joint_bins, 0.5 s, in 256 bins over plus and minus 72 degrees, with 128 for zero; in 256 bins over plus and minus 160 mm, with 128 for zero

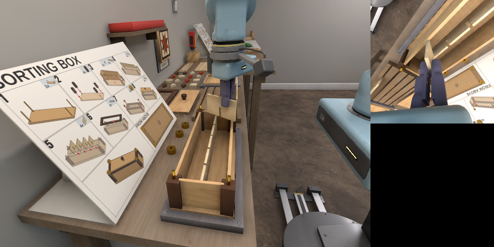R joints -21 26 -1 120 -9 40 44, 459 144 131, 0 0 -100, 57 82 0, 4. Torso joints 528. Base. Camera 443 574 297, 23 -86 -46, -97 -22 -7

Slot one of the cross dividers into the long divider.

118 139 142 107 114 140 102 0 128 128 128 128
